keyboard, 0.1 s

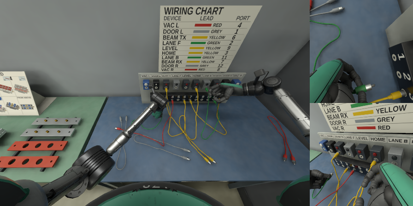R 294 373 395, -72 66 -22, -25 6 97, 12, tips 17 28 106, 17 66 108, 6 44 74, -10 41 66, -21 39 59. L 48 511 440, 56 63 53, 73 -69 5, 1, tips 18 -34 106, 19 -57 108, 7 -45 63, -10 -44 56, -22 -42 51. Base. Head 0 45. Camera 596, 0 72 70, 100 0 0

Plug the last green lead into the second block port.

L> f6 w11 x1
